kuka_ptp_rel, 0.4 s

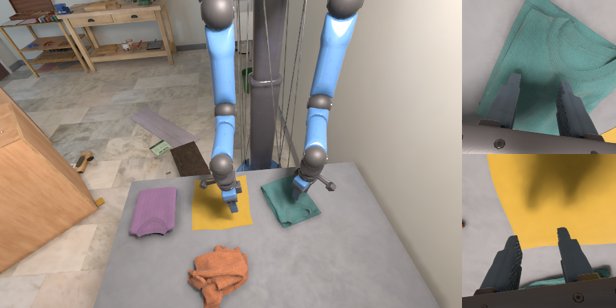R joints 5 6 94 8 -96 -97, 495 -223 883, 9 12 -99, -99 -4 -10, 44. L joints -22 11 87 2 -99 -122, 467 51 875, -3 -3 -100, 58 -81 1, 44. Torso joints 775. Base. Camera 926 -215 1643, -68 0 -73, 7 100 -6

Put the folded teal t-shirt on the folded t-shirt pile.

R: PTP_REL {A1 -3.89, A2 2.42, A3 -3.42, A4 -0.40, A5 0.23, A6 2.33}
L: PTP_REL {A1 4.90, A2 0.10, A3 0.48, A4 1.17, A5 -0.48, A6 9.13}
